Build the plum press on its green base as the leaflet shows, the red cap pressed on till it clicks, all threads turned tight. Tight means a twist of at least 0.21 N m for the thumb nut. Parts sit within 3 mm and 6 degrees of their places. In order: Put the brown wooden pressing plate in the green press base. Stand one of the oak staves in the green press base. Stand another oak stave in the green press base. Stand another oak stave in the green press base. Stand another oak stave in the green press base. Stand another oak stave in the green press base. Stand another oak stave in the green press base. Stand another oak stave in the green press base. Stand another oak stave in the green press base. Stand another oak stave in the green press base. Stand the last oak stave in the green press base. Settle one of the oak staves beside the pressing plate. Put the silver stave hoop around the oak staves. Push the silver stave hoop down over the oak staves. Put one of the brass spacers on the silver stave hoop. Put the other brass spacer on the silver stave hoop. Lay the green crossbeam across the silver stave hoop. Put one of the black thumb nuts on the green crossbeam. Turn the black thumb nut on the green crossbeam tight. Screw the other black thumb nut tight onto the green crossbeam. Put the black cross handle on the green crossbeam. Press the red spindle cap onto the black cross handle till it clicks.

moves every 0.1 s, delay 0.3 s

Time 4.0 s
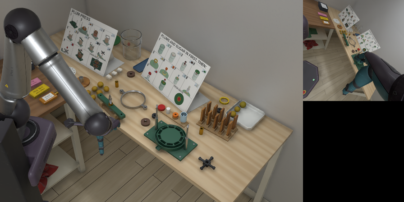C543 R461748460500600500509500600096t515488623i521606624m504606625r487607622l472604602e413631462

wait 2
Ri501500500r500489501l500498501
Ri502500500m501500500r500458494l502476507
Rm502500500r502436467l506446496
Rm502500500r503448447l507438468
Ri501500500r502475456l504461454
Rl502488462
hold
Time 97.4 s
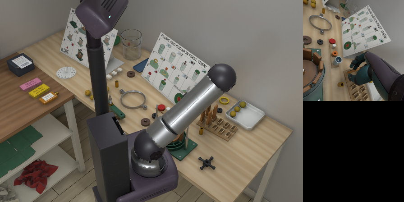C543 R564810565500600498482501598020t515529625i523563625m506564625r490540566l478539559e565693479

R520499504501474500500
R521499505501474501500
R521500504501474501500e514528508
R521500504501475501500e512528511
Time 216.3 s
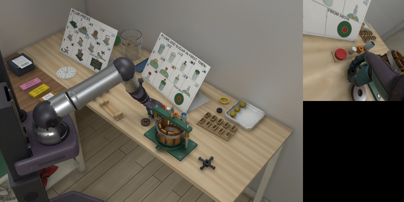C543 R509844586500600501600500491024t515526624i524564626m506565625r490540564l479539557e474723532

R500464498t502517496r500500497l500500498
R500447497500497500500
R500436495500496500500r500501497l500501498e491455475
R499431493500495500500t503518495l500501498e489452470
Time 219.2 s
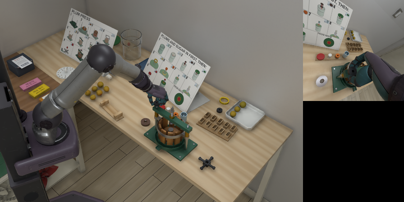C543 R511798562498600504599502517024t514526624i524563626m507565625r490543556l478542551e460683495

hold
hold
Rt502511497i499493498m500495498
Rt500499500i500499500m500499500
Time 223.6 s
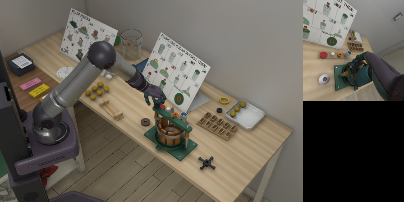C543 R508800561500600500598500519039t515523624i525576626m507579627r490541566l479539560e459682498

R517500518i500497500m501500500
R507500534m500502501e514514515
R495499539i500501500
R483499536
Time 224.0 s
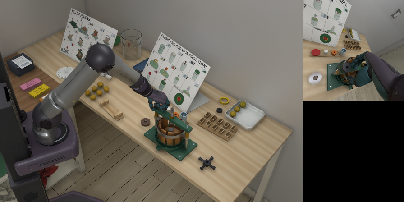C543 R514800557500600500598500518032t515523624i524570625m506569625r490541566l479539560e460683496

R478499524t509508500
R477500502t505507499
R482499480t501502500
R492498464t499500500
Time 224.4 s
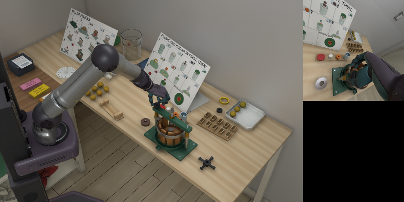C543 R511800567499600500598501518034t515522625i524571625m506571626r490541566l479539560e462685501

R504499458t499499500
R514501458m498491498
R519501473m499489497
R521501495i498491499m500496499
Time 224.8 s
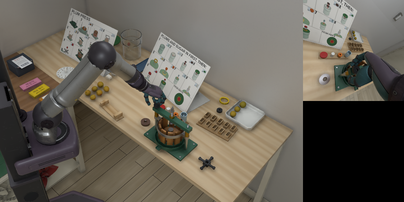C543 R508800561500600500598500519039t515523624i525575626m507579627r490541566l479539560e459682498

R517500518i499497500m501500500
R507500534
R495499539i500501500m500502500
R483498537
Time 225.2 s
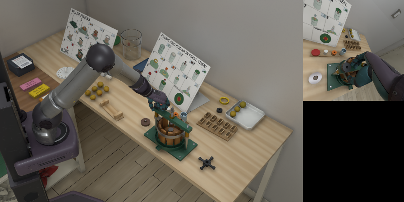C543 R514800557500600500598500518032t515523624i523570625m506569625r490541566l479539560e460683496

R478499524t509508500
R477500502t505507500
R482499479t501502500
R492499463t499500500e490489480
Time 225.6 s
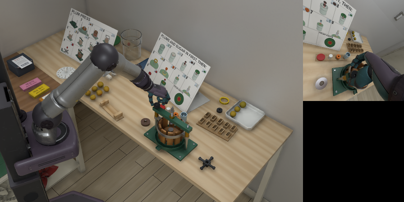C543 R511800568499600500598501518035t515522624i523571625m506571625r490541566l479539560e462685502

R504499458t499499500m500498500
R514501460t499499500m498491499
R518501474m499489498
R520501495i498491499m499496499
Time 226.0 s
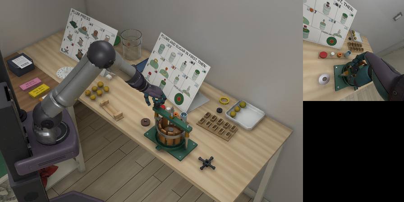C543 R508800561500600500598500519039t516523624i525576626m507579627r490541566l479539560e459682498

R518500509i500497500m500500499
R512500511m500502500
Ri500501500
Ri500501500m500501501
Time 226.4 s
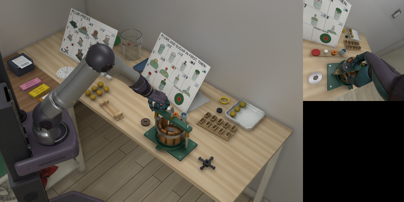C543 R514800556499600500598501518032t515523624i523570625m506569625r490541566l479539560e460683496

hold
hold
R497499515t502502500
R493499529t502503500
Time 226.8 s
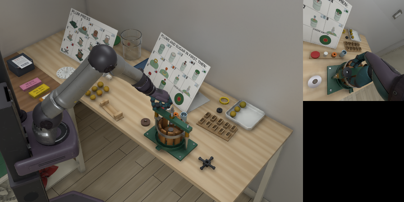C543 R515800558500600500598500518035t514521624i524571625m506571625r490541566l479539560e461684496

R485499536
R478499533t509506500
R477499514t511511499
R478500491t503504500
R487499470t499500500
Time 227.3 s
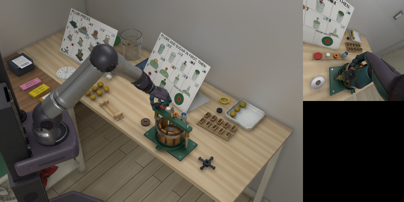C543 R513800565499600500598501519039t511517625i524571625m506571626r490541566l479539560e462685501

R497499459t497498500
R509501457
R516501465m499489498
R520501485i498492499m500493498
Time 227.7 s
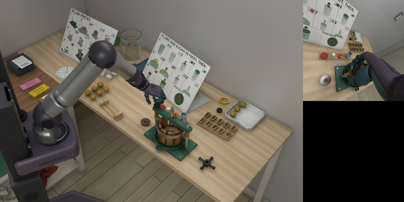C543 R507800564500600500598500519036t517524624i524571625m508579627r490541566l479539560e458682500

R520500507i499493499m500499499e512511501
R513500527i500498500m500501500e514513511
R501500538i500501500e512513518
R488499538i500501500
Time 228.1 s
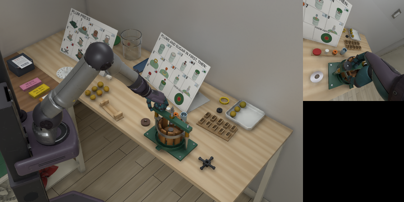C543 R512800555500600500598500518032t515523624i524571625m506569625r490541566l479539560e459682496

R479498533t507505500
R478499514t509509500
R478500491t503504500
R487499470t500501500
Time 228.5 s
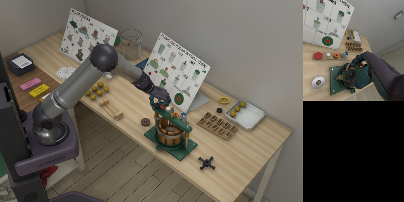C543 R513800565499600500598501519038t511518624i524571625m506570625r490541566l479539560e462685501

R497499459t499499500
R510500457
R517501465m498489498
R520501484i498492499m499492498
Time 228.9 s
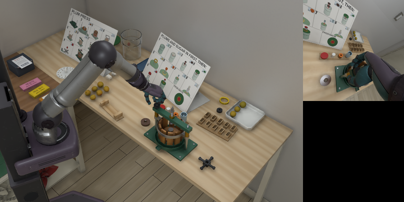C543 R507800564500600500598500519036t516524624i524571625m508579627r490541566l479539560e459682500

R519500507i499493499m500499499
R512500527i500499500m500501500
R502500538
R489499538
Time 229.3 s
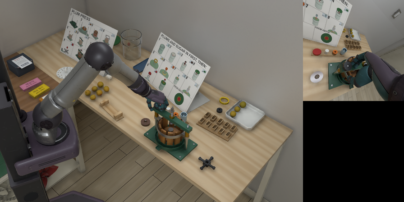C543 R512800555500600500598500518032t515523624i524571625m506569625r490541566l479539560e459682496

R480499532
R477499513t508509500
R478500491t502504500
R486499471t500501500e491489485
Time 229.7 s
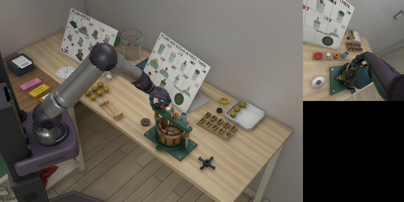C543 R513801565499600500598501518038t512517625i524570625m506570625r490541566l479539560e461685502

R497499459
R510500457t499499500
R517501464m498489498
R520501484i498492499m500492498
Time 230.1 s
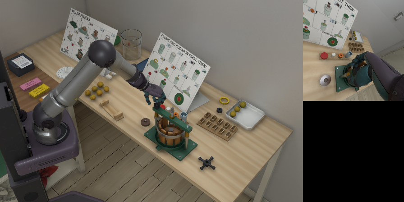C543 R507800564500600500598500519036t516524624i524570625m508579627r490541566l479539560e458682500

R519500507i498493499m500499500
R513500527i499499500
R502500538
R489499538i501501500
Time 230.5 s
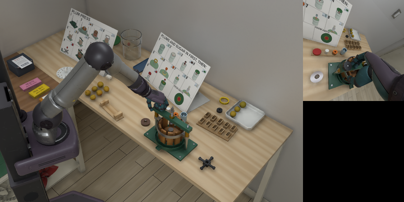C543 R512801555500600500598500518032t515523624i524571625m506569625r490541566l479539560e459682496

R479499532t507505500
R477499513t508509500
R478500491t503504500
R487498471t500501500
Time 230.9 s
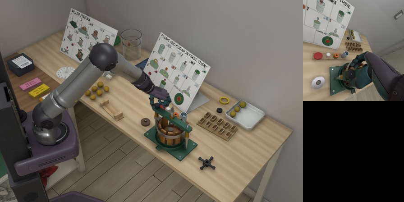C543 R513801565499600500598501518038t511517625i524570625m506570625r490541566l479539560e461685502

R497499459
R510500457t499499500
R517501464m498489498
R521501482m499490498
